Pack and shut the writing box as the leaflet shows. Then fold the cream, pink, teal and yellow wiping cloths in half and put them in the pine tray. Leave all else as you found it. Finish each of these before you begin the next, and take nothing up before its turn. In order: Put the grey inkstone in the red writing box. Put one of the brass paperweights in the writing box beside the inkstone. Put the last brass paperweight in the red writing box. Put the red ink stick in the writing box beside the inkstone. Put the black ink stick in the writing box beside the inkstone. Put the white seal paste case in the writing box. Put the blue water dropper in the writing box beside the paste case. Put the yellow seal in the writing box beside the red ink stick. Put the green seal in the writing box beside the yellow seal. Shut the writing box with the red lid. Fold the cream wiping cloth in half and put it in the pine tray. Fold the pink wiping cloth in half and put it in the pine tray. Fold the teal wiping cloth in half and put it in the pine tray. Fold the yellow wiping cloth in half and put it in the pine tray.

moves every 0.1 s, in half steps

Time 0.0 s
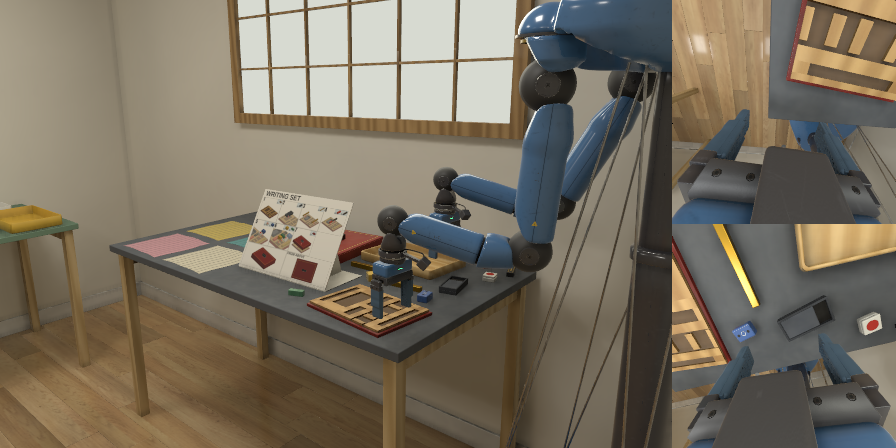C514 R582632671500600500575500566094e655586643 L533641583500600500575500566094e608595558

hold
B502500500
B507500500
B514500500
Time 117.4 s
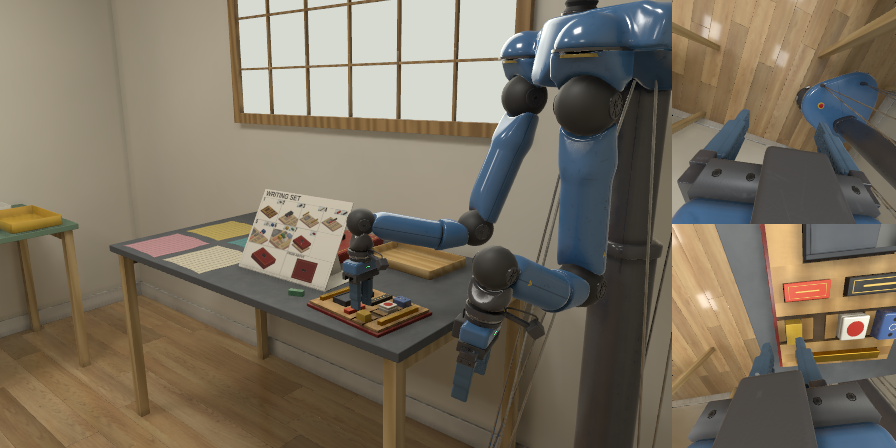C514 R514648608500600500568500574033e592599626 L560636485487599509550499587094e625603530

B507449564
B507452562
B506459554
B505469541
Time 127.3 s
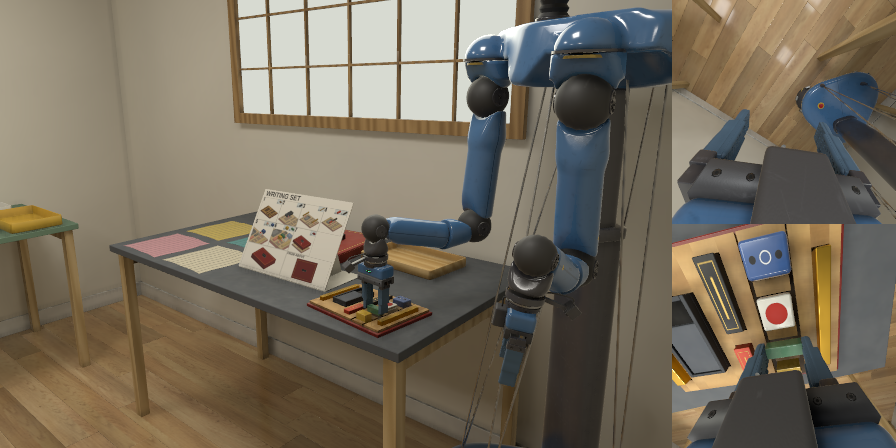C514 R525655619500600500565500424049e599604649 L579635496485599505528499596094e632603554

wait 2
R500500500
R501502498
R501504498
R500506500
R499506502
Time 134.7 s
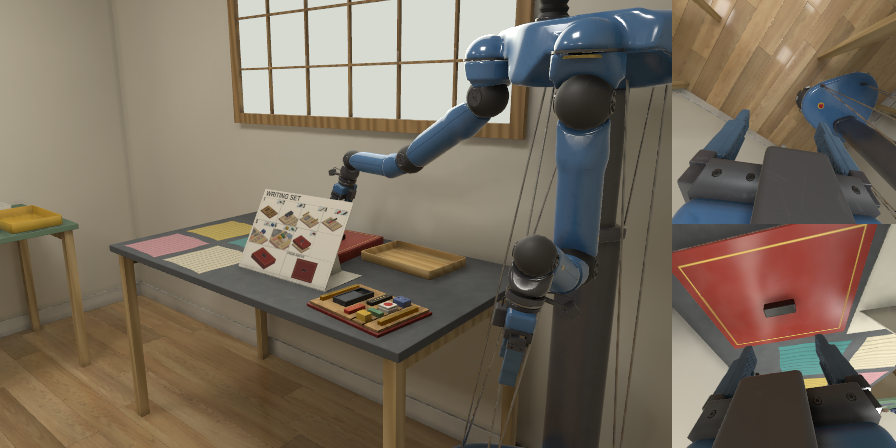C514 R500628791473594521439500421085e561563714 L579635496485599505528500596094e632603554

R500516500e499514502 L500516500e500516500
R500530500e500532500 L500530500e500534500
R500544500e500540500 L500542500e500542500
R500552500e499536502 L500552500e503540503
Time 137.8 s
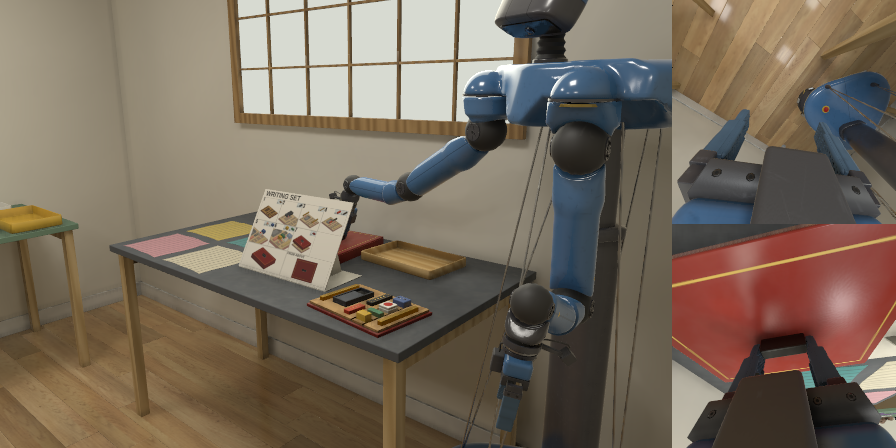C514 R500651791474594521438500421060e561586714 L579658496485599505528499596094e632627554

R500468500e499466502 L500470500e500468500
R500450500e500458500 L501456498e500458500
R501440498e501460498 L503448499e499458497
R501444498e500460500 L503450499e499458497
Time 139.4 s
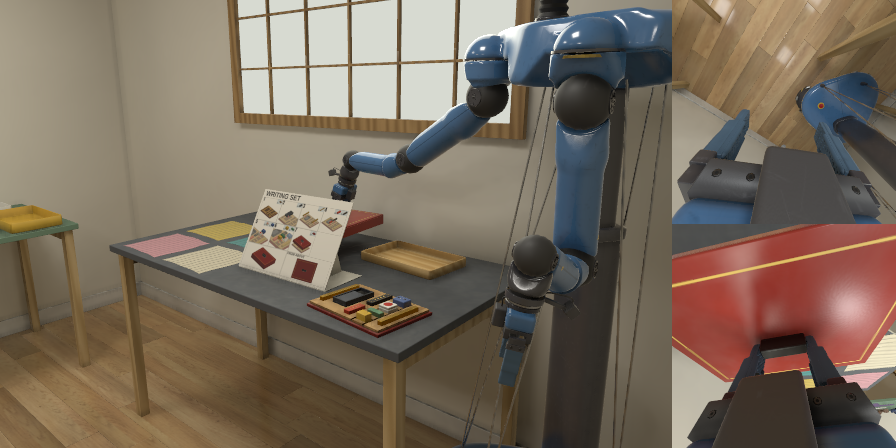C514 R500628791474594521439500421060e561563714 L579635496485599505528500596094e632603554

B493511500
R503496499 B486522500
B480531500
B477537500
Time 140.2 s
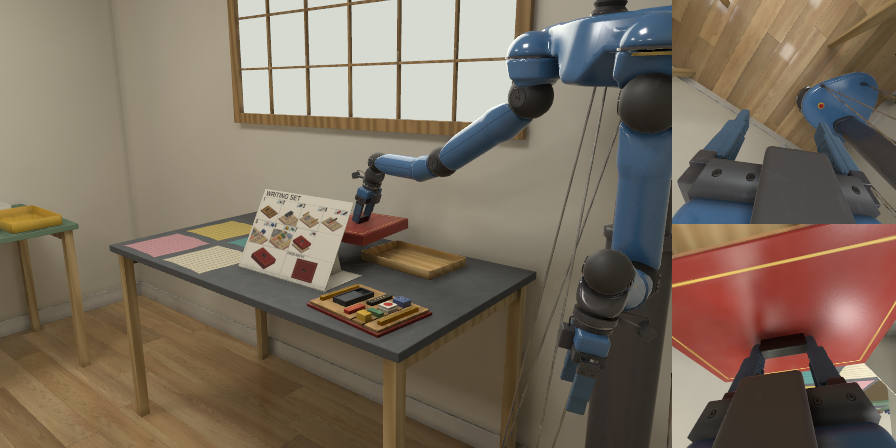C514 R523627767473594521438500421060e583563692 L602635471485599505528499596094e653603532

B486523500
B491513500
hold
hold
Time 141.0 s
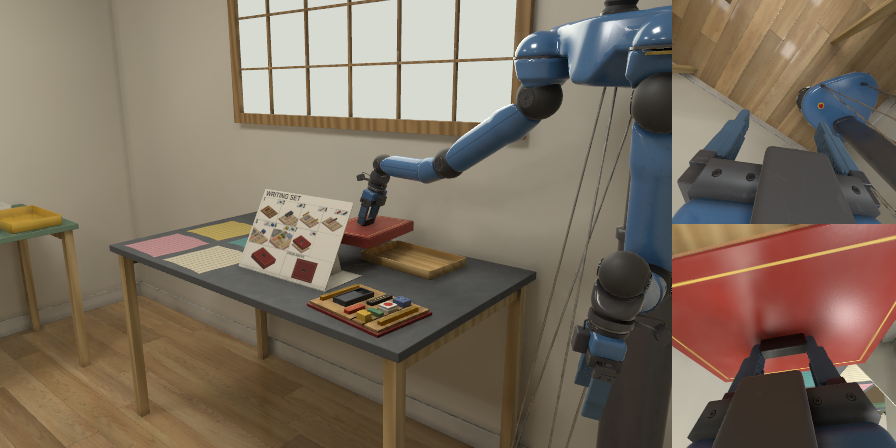C514 R526628764474594521438500421060e588563686 L606635468485599505528500596094e659603526

R510494491 B500500500
R513498486500498500500
R522504474500496500500
R532504463500494500500
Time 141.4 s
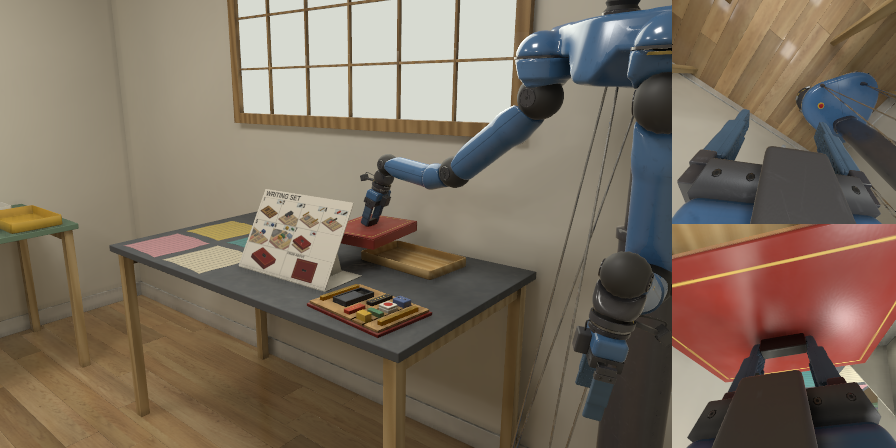C514 R529628760473594521440500420060e591570683 L606635468485599505528500596094e659603526

R545502450500494500500
R552498442500494500500
R553500438500492500500
R552502442500492500500
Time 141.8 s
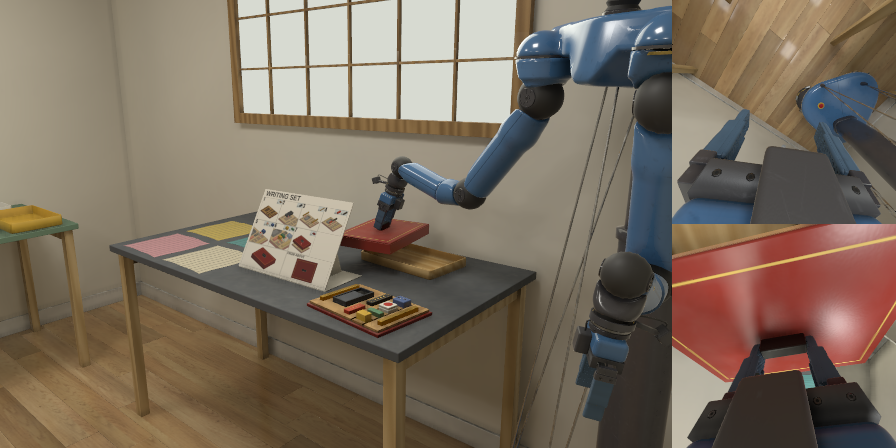C514 R541629747472594520445501417060e600584671 L606635468485599505528500596094e659603526

R551504444500492500500
R550504443498492499500
R550504441498492499500
R552502442500492500500
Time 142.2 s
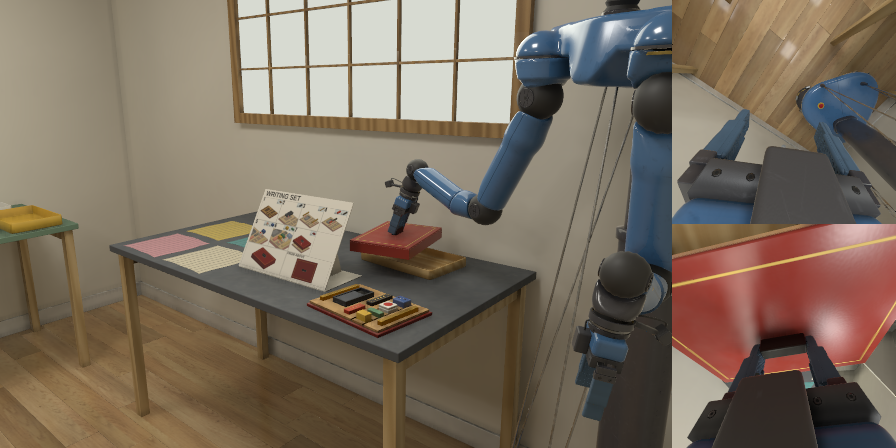C514 R552630734471594518450501413060e609594660 L606635468485599505528500596094e659603526

R551502439499492502500
R547502438499492502500
R539504435500492500500
R531504437500488500500
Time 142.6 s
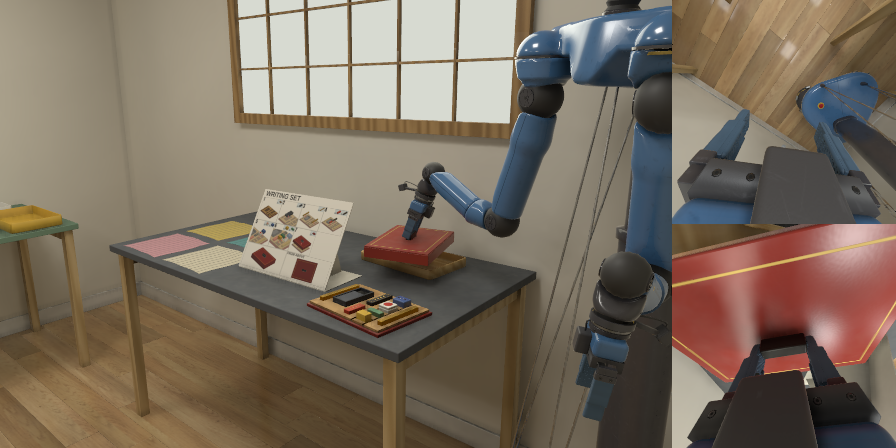C514 R562631720469594516456501410060e618600647 L606635468485599505528500596094e659603526

R520504441498480499500
R511502449500474500500
R506502451500472500500
R504502451500472500500
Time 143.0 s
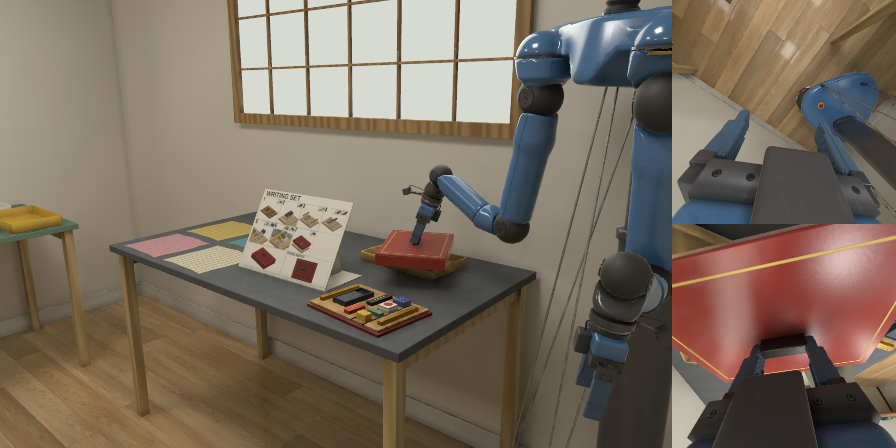C514 R565632709466594509474501403060e623602639 L606635468485599505528500596094e659603526

R501500449500472500500
R499500447500472500500
R498502446500472500500
R497502448498472499500
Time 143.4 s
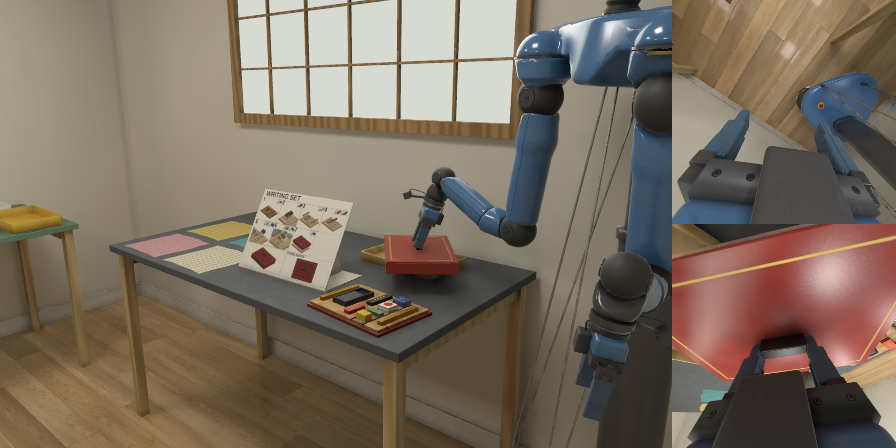C514 R564632697465594502496501400060e626603633 L606635468485599505528500596094e659603526

R497502448498472499500
R497500448500472500500
R498500446500472500500
R495500447500472500500
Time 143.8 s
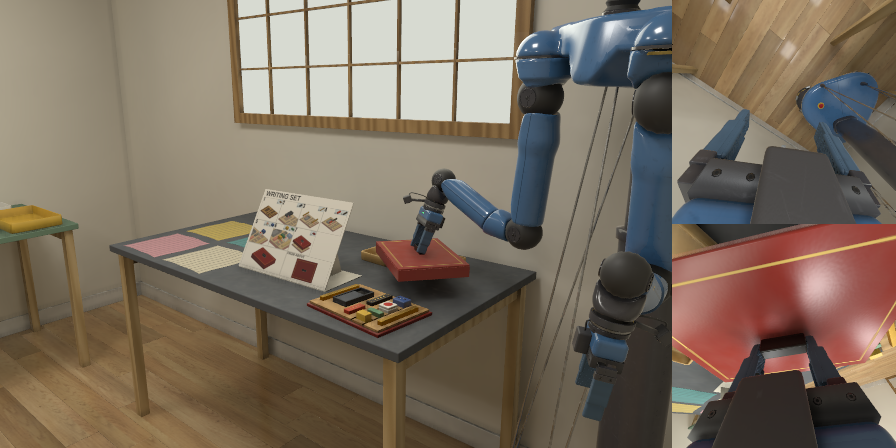C514 R563633685466594494518501402060e628604629 L606635468485599505528500596094e659603526

R492502451500472500500
R489500452500472500500
R484500450500472500500
R478502448500474500500
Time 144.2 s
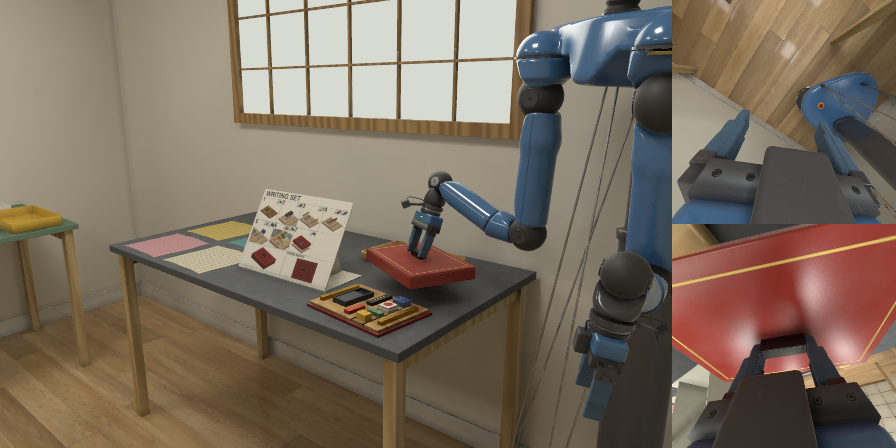C514 R560634674468594488539501408060e630604626 L606635468485599505528500596094e659603526

R469502445498476499500
R457500441498478499500
R450500442500480500500
R447500445499482502500
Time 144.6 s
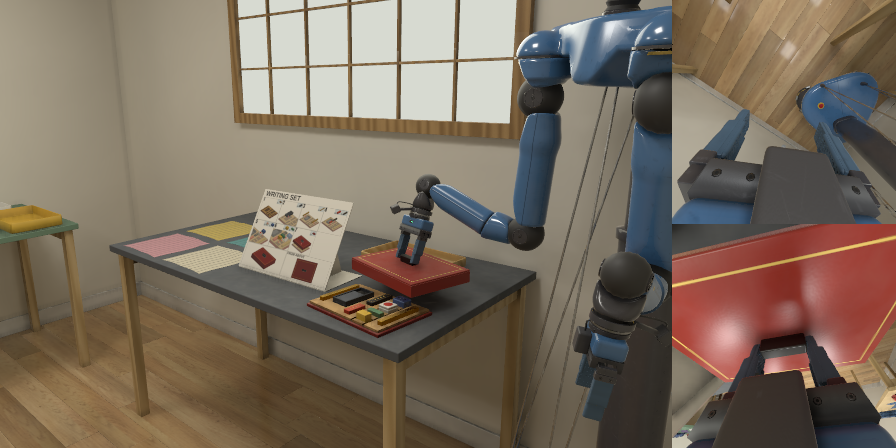C514 R550634661472594482554500416060e629604626 L606635468485599505528500596094e659603526

R444502449499482502500
R442502448500482500500
R444500449500484500500
R443500450500486500500
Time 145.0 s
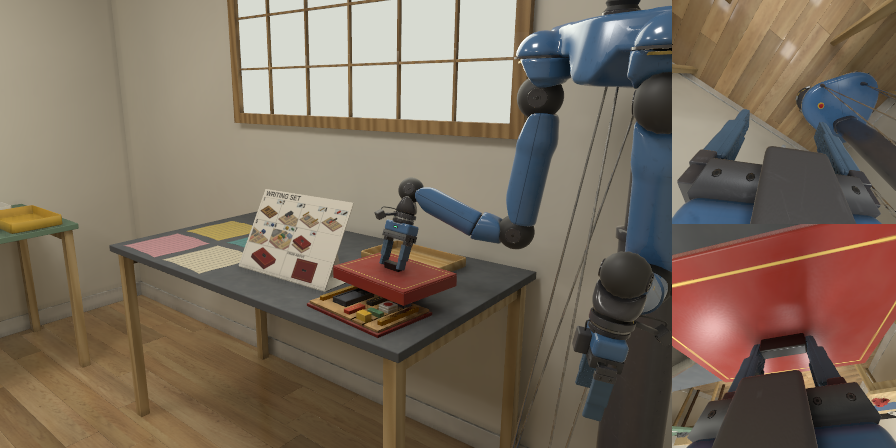C514 R538635650474594479564500423060e623603629 L606635468485599505528500596094e659603526

R443502450
R441502450
R443506450499500502500
R447514456
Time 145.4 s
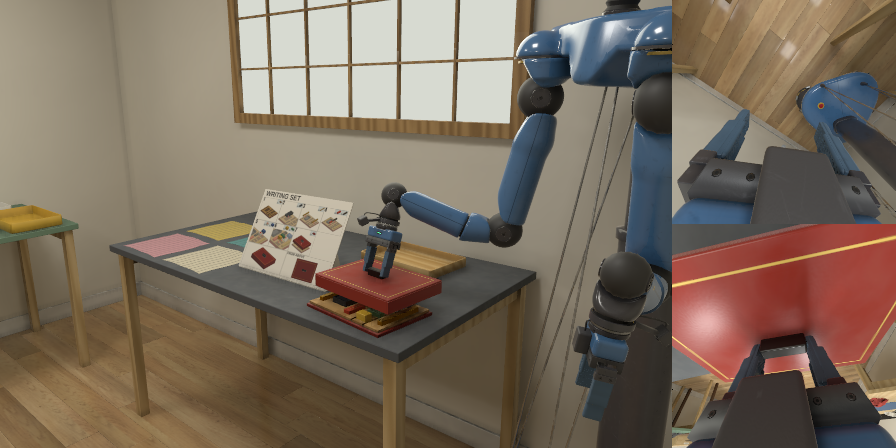C514 R525637639475594478566501425060e615602630 L606635468485599505528500596094e659603526

R461526467
R477536481
R490532492
R498520499
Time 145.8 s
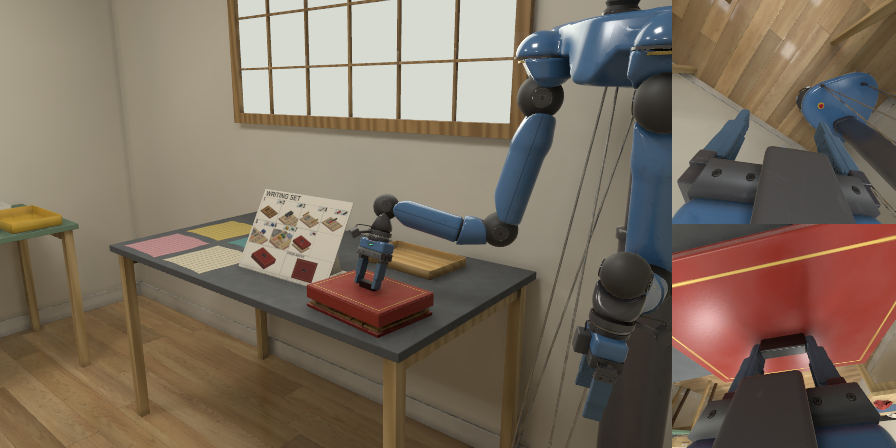C514 R520644635474594478566500425060e612602629 L606635468485599505528499596094e659603526

R502508501
R502502501
hold
R502498501
hold
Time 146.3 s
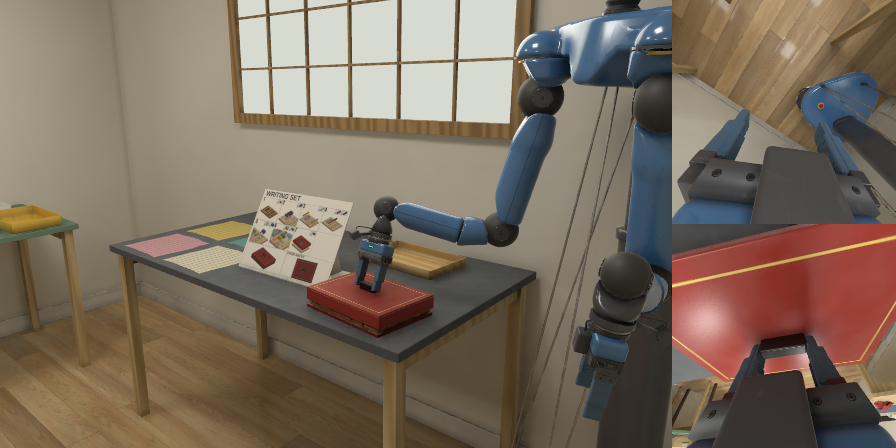C514 R520645635474594478566501425060e612602629 L606635468485599505528499596094e659603526

hold
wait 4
R497498501
R497500503
R497502503
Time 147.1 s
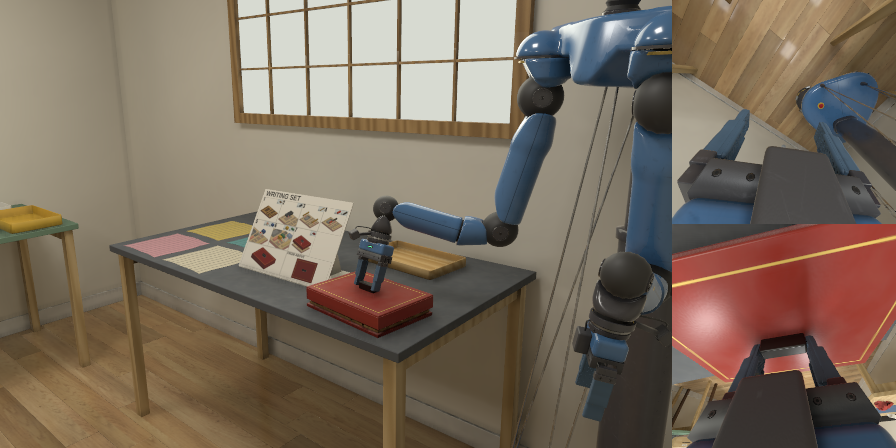C514 R520645635474594478566501425060e612602629 L606635468485599505528499596094e659603526

R500502500
R500502500
R500504500
R500504500
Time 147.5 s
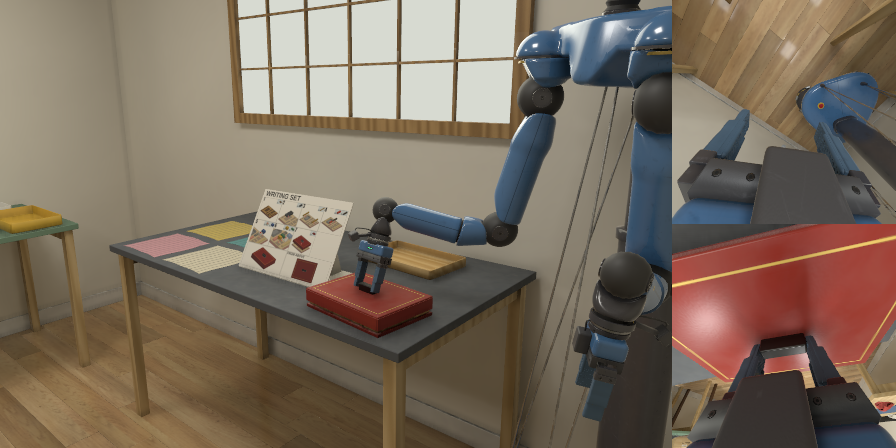C514 R519647635474594478566501425060e612601629 L606635468485599505528500596094e659603526

R502504501
R502504501
R500504500
R501504498
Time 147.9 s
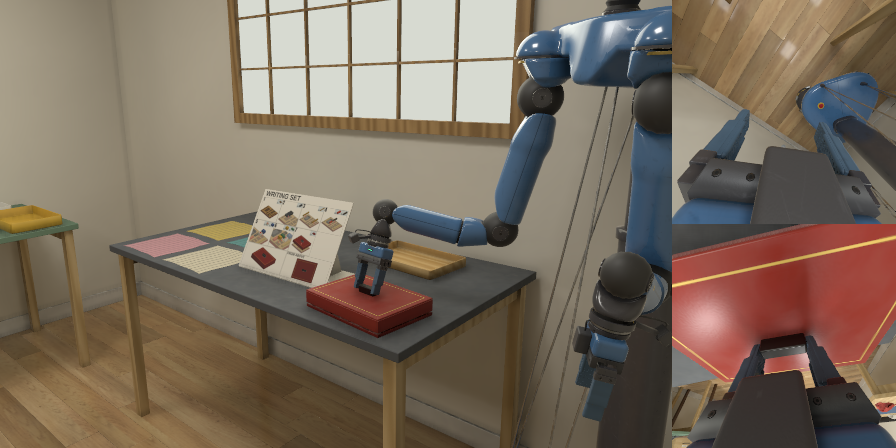C514 R519648636474594478566501425060e612602629 L606635468485599505528500596094e659603526

R501502498
R502500501
hold
hold
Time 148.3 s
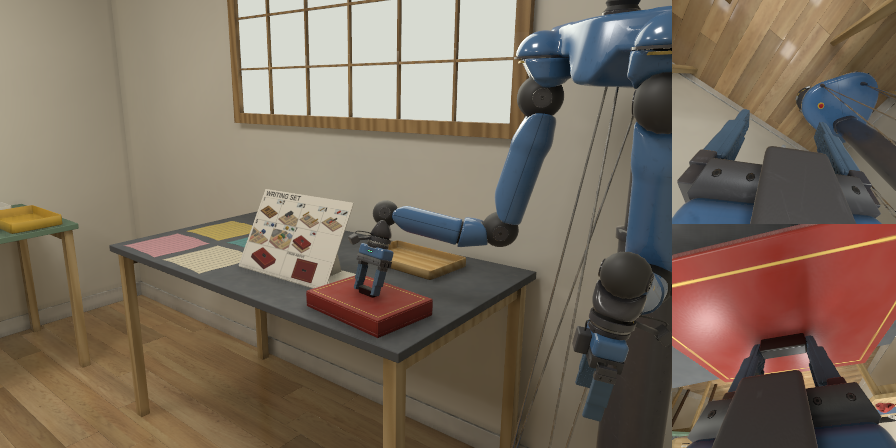C514 R520649635474594478566500425060e612602629 L606635468485599505528500596094e659603526

hold
R500498500
R500500500
R500502500
R500504500
R500506500
R500498500
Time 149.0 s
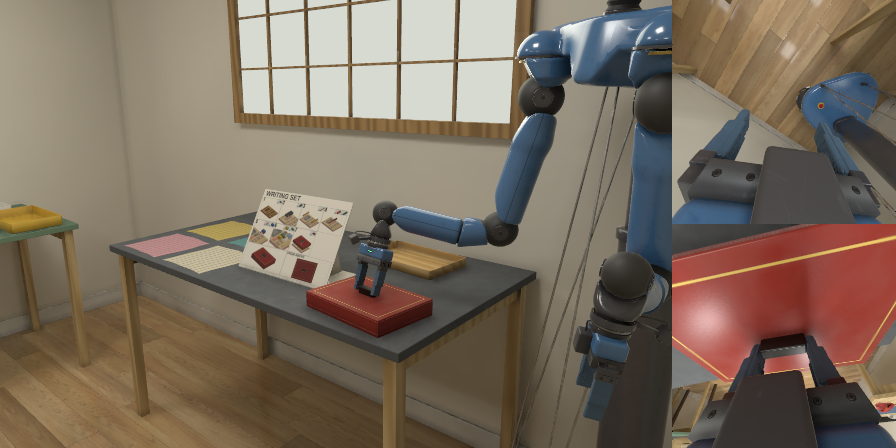C514 R520649635474594478566500425060e612601629 L606635468485599505528500596094e659603526

hold
hold
hold
hold
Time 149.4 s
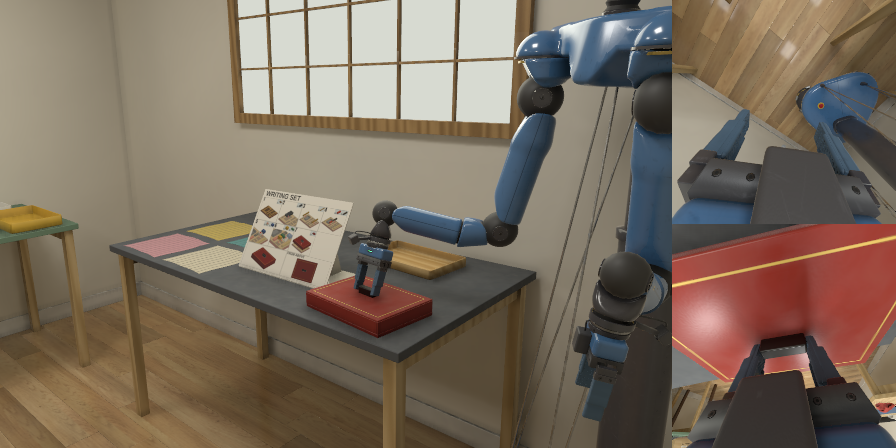C514 R519649635474594478566500425060e612602629 L606635468485599505528499596094e659603526

hold
R500500500500500500520
hold
hold
hold
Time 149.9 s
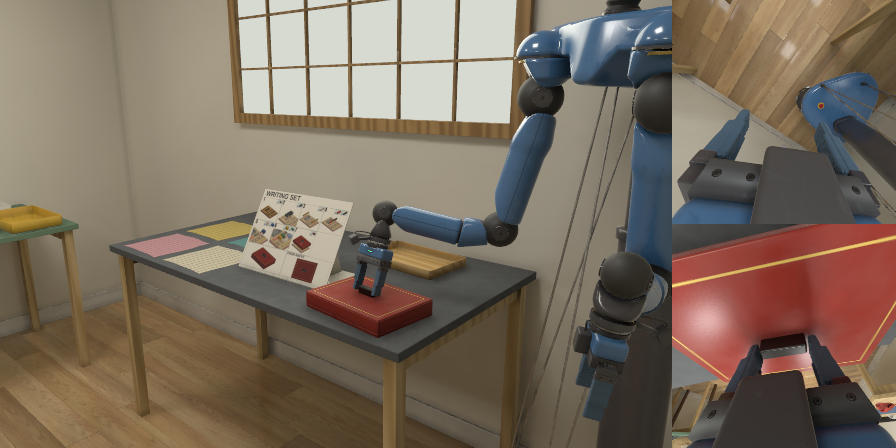C514 R519649635474594478566500425073e612602629 L606635468485599505528500596094e659603526

hold
hold
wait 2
R502496501 L500496500
R502484501e500484500 L500484500e500484500
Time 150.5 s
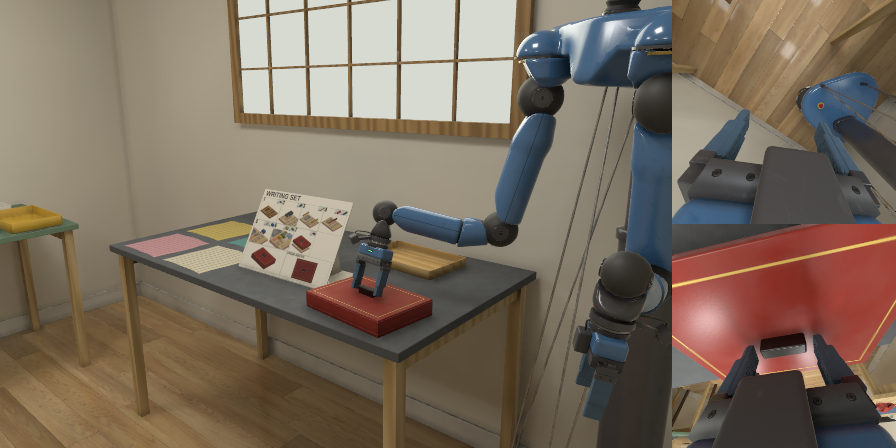C514 R520648636474594478566500425080e612602629 L606635468485599505528499596094e659603526

R500468500e500468500 L500468500e500466500
R500456500e500458500 L500456500e500458500
R501448498e500458500 L500448500e499458497
R501450498e500458500 L500450500e499458497
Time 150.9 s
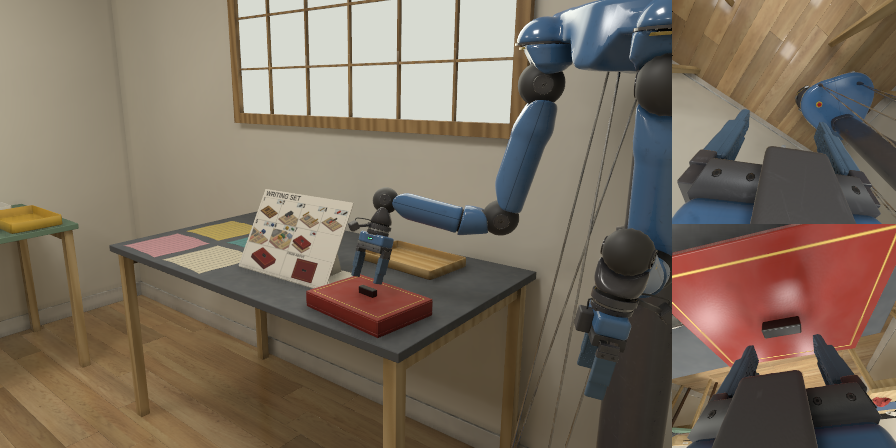C514 R520638635474594478566500425080e612593629 L606624468485599505528500596094e658595526

R500456500e500458500 L500456500e498460499
R500462500e500460500 L500460500e500460500
R500460500e500460500 L500460500e500460500
R500460500e500460500 L500460500e500460500
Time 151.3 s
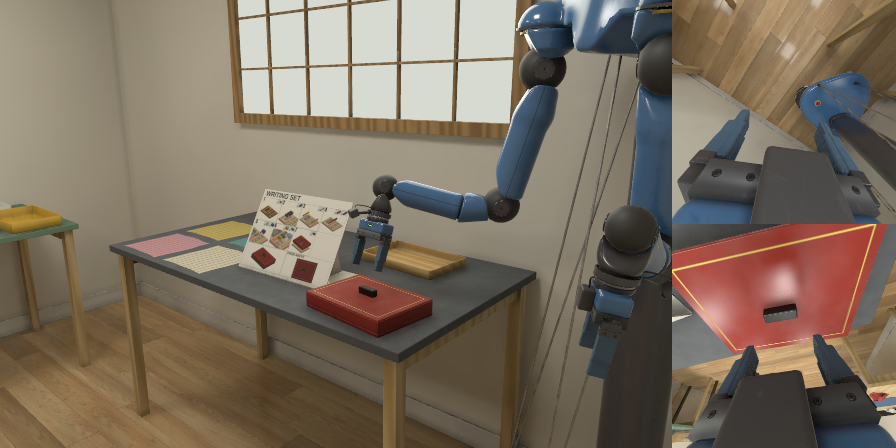C514 R520629635474594478566500425080e612584629 L606615468485599505528500596094e658586526

R500462500e500460500 L502462501e502460501
R500470500e502460501 L502472501e503460503
Re502474501 L500486500e503472503
R502498501
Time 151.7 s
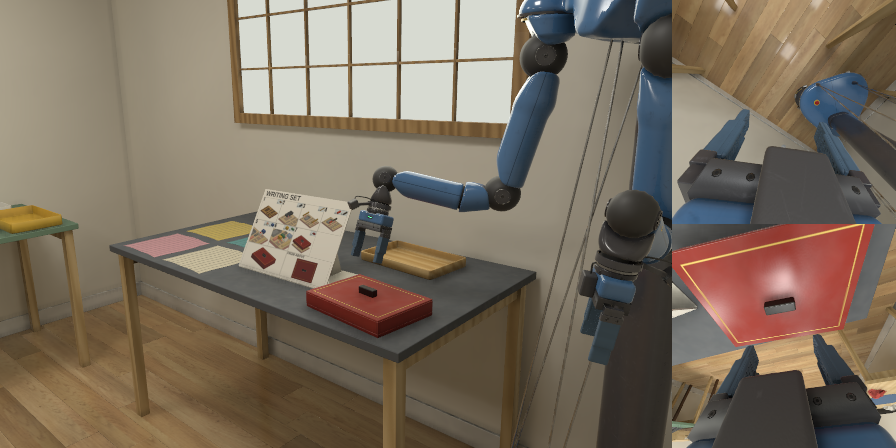C514 R520624635474594478566500425080e612576629 L606610468485599505528500596094e659578526

L500500500
hold
hold
R505496493500496500480 L495500507500504500466
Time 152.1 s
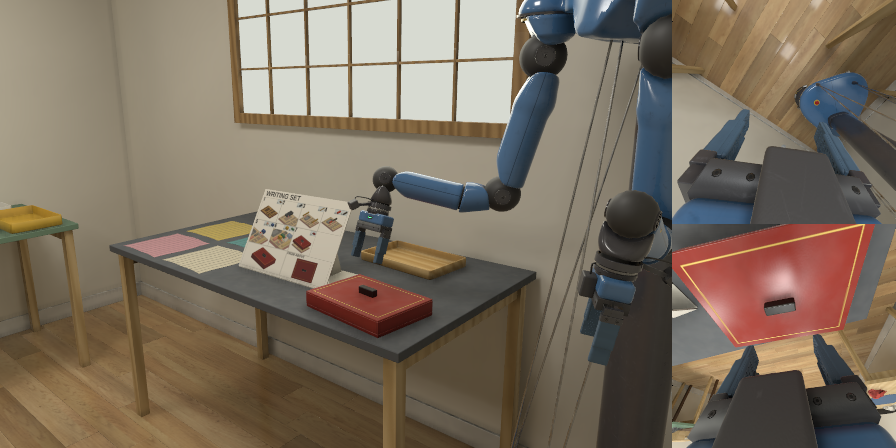C514 R520624635474594478566500425080e612577629 L605610468485599505529500596094e659578526

R510496482503492499500 L489500519498508499500
R519496469505484498500 L479502535498516499500
R527494454507478498500 L470504551499524497500
R533492442510472497500 L459504562497530497500
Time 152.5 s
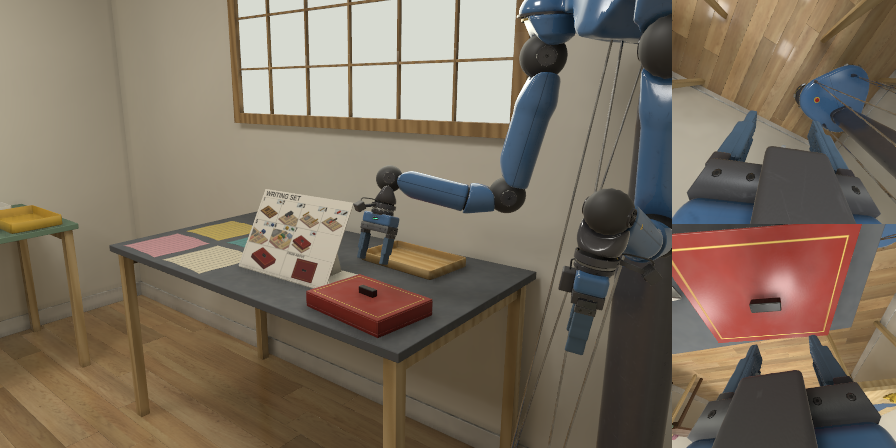C514 R524623627479595479576503435062e615577627 L600611477488599505542500591067e661578527

R540492435510468495500 L455506569497534497500
R538490433510466495500 L453506573497536497500
R539490431510466495500 L453506575496534499500
R540490434510466497500 L451506574496534499500
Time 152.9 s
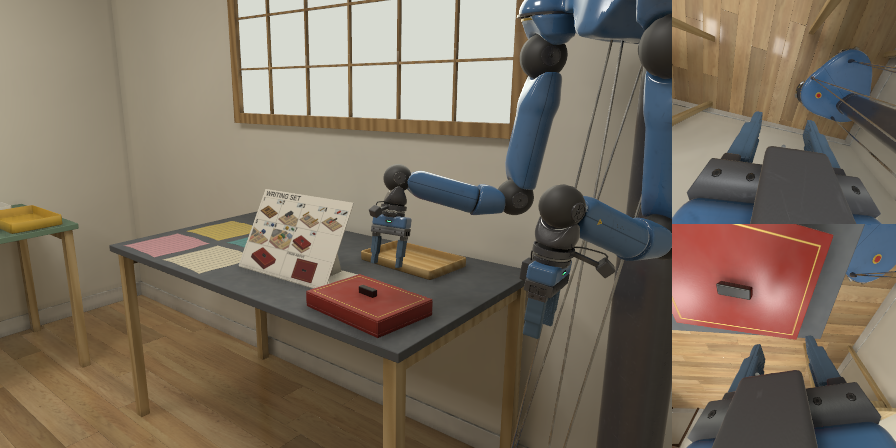C514 R533621612487598483590505457060e619578624 L590613493491600504565502576060e664578524

R540492434510466497500 L452506572497536497500
R540492434510466495500 L452506572497536497500
R538490433510466495500 L453506575499534497500
R538490433510466495500 L453506575499534497500
